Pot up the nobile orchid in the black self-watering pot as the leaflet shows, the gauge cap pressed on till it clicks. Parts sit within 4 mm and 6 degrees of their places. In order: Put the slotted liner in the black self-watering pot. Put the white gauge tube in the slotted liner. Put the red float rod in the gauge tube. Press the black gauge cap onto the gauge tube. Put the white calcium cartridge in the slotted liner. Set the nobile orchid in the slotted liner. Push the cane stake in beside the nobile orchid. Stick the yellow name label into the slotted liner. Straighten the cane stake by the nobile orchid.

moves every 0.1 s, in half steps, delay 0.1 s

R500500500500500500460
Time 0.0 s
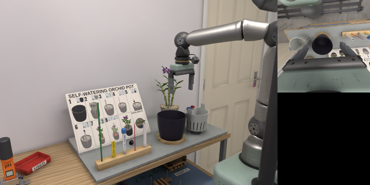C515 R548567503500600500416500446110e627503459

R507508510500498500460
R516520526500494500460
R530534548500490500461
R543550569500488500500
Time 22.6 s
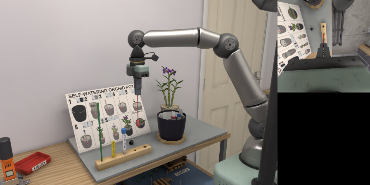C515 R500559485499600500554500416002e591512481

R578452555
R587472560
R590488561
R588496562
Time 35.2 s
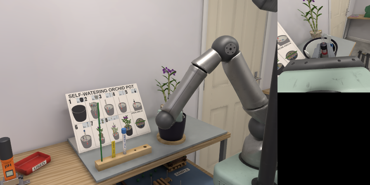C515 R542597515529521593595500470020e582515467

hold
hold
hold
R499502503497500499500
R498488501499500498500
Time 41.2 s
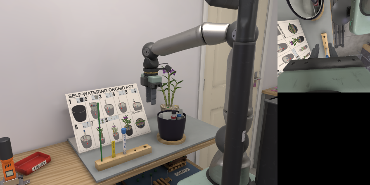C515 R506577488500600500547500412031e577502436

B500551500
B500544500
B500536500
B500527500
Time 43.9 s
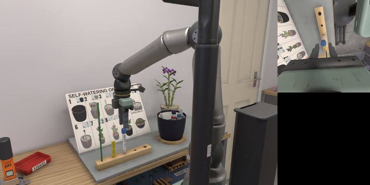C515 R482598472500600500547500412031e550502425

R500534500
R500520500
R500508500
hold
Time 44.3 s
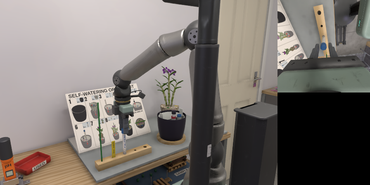C515 R481603472500600500547500412031e547503426

hold
R500500500500500500468
hold
hold
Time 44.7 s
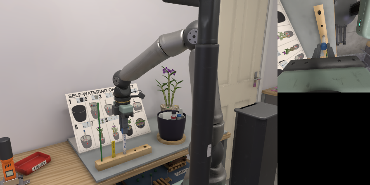C515 R481603472500600500547500412019e547503426

hold
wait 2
R500478500
R500450500
R503420501
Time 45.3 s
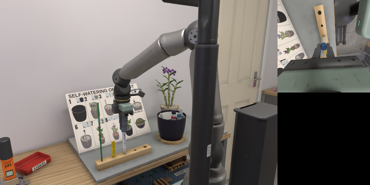C515 R481598472500600500547500412019e549502425

R505398502
R518386507
R533388516
R553402527
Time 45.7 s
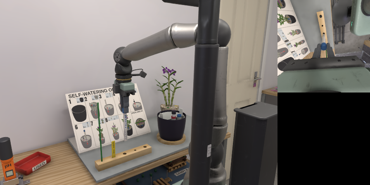C515 R485574474499600500547501412019e558502422

R574422535
R593446545
R602470550
R605486552
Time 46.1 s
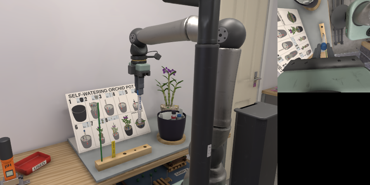C515 R505561484499600500547500412019e567503418

R608498553e529504492
R610502553e526504495
R608502553501502497500
R603504558501502497500
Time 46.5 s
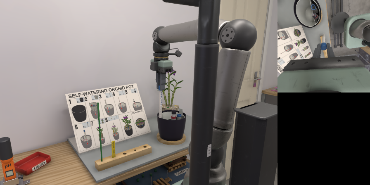C515 R529561495500600500546500411019e572504416

R597504563
R583504562
R565506555
R542506541
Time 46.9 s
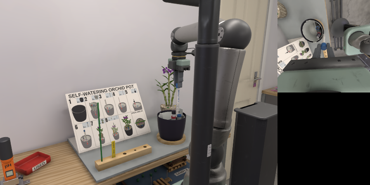C515 R548562509500600500546500411019e567503420

R525502526
R512500512
R502500506
hold
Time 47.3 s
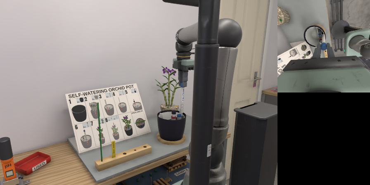C515 R551562512500600500546500411019e564502423

hold
hold
R494506511
R489512524
R488516527
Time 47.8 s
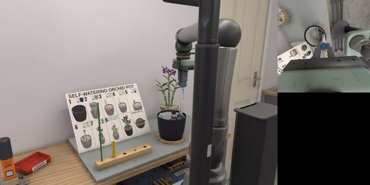C515 R550563514500600500546500411019e561502425

R492518521
R497518512
R498520505
R500524500
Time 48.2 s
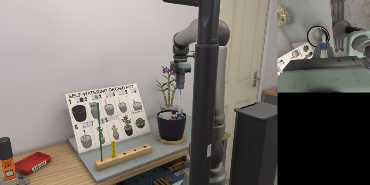C515 R549567518500600500546500411019e557502428

R500534500
R500552500
R500572500
R498582501501500502500
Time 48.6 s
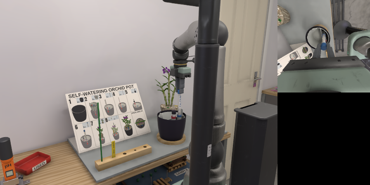C515 R549576518501600500546499411019e555502430

R498582501
R500576500
R500568500
R500552500
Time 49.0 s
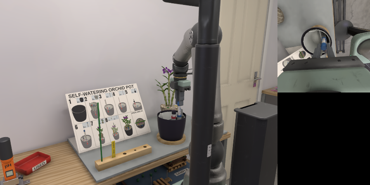C515 R549591518500600500546500411019e551503433

R498538501
R498530501
R500530500
R500526500
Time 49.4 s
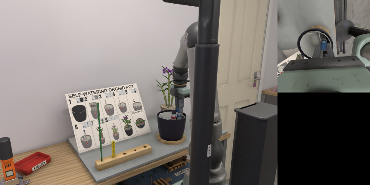C515 R549598518500600500546500411019e549503435

R497524499
R498524501
hold
hold
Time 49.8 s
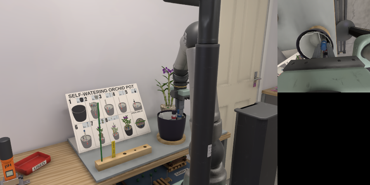C515 R549599518500600500546500411019e549503436

R496514502
R496506502498500501511
hold
hold
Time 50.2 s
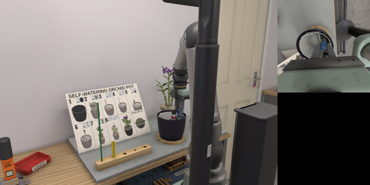C515 R549600518500600499546500411030e548504436

hold
R500498500
hold
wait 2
R500482500
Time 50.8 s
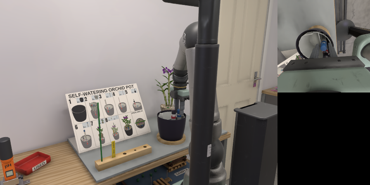C515 R549600518499600500546500411030e548504436

R500464500
R500452500
R500448500
R500456500
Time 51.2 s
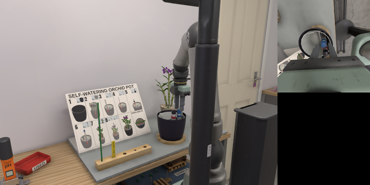C515 R549591518499600500546500411030e552503432

R502472499
R500488500
hold
hold
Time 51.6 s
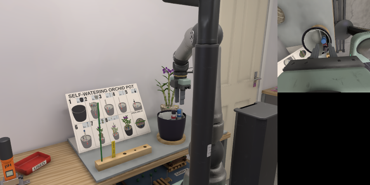C515 R549586518499600500546500411030e553503431

hold
hold
B500495500
B500483500
B500468500
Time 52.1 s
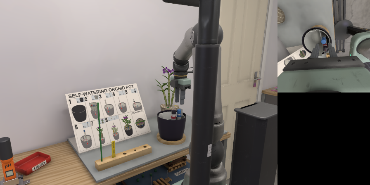C515 R551586519500600500546500411030e556503433

B500460500
B500463500
B500476500
hold
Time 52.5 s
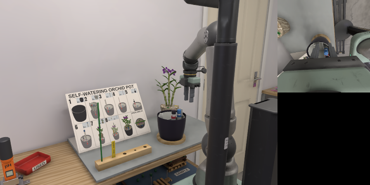C515 R565586528499600499546500411030e569503441

hold
hold
hold
hold
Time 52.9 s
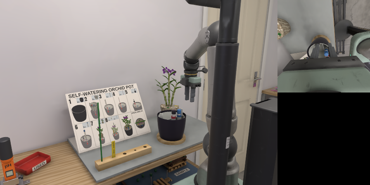C515 R564586528499600500546500411030e568503441

R506494513512506503500
R513488529526512509500
R521482543539518514500
R527476558548524516500
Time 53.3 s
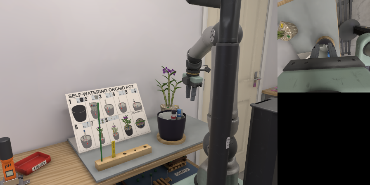C515 R567584534494598518537519409030e574502436

R537468565554528520500
R541464569557532521500
R547462569557536521500
R552460569556536524500
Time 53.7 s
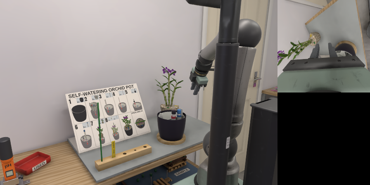C515 R576576549489581558510559420030e583503428

R560458568554538524500
R565458565552540523500
R565462559545538524500
R561468554539534525500
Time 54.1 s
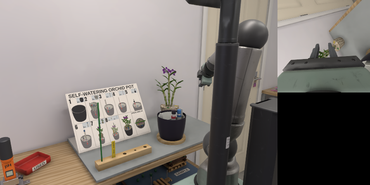C515 R589567563498551586477583450030e588503428

R549476548533526525500
R523494542521512528500e585524531
R504512540514500533500e608536534
R497520538511494535500e616548537
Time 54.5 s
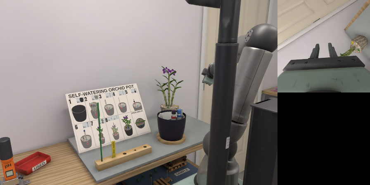C515 R596565573498535594453582468030e605509435

R480528535506486539500e633572540
R464540533501474548500e651604548
R450550530496462552500e651632557
R437554525492456552500e635654566
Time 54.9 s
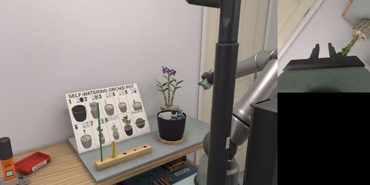C515 R588574580470529591434563458030e636530446

R432554519489454550500e607660571
R432554514486450548500e573650573
R433556512479448542500e534620579
R432558510472450536500
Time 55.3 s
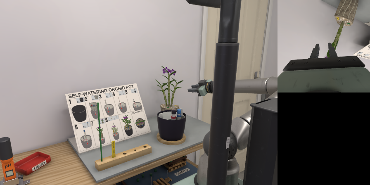C515 R573586584430521569438531428030e653562463

R434552509471454528500
R441548510473462523500
R452538510480472515500
R465524509490486507500
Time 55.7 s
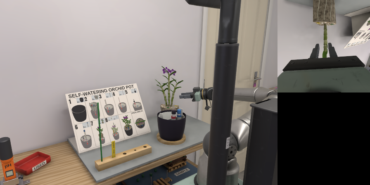C515 R560597586410517541459506409030e648573480

R480512504494496502500
R492504501498498501500
hold
hold
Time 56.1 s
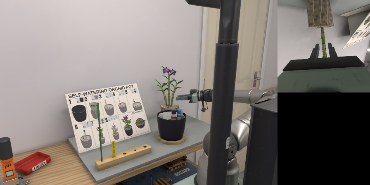C515 R557599587409517538462503408030e647574483

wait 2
R482504510
R464506518
R453510522
R453508522
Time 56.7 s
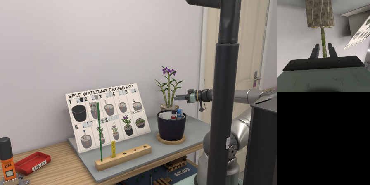C515 R552600590409517538462503408030e644575488

R460508519
R472506510
R487502506
hold
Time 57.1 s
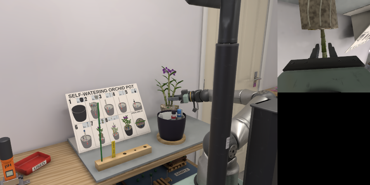C515 R544601593409517538462503408030e640576492

R500500500
R500500500500500500495
hold
R500500500500500500495
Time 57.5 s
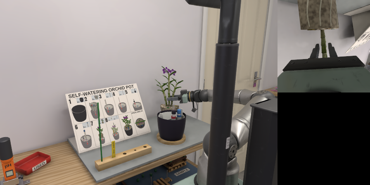C515 R544601593409517538461503408025e640576492

hold
R500500500500500500495
hold
R500500500500500500495
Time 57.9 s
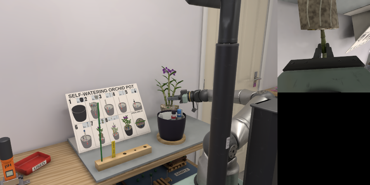C515 R544601593409517538461503408015e640576492

hold
hold
hold
R500480500502502499496
R500454500
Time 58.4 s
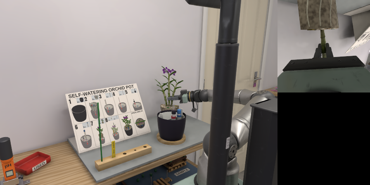C515 R544601593409517539461503408013e640576492

R499418498e489442490
R501394497501502502500e486428482
R497384488501510502500
R495386478500522500500
